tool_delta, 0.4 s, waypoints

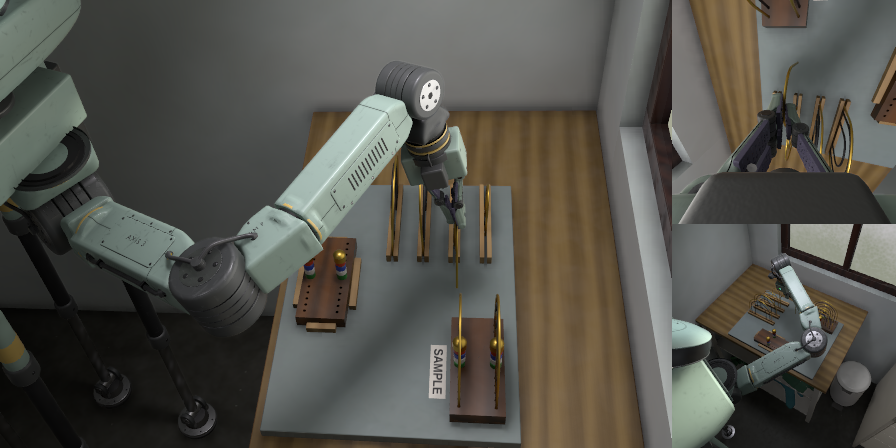R 86 958 885, 24 97 -2, -97 24 8, 2. Base. Camera 1126, -7 74 67, 100 10 0

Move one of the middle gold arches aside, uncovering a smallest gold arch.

R501502501500501502498 B500500500
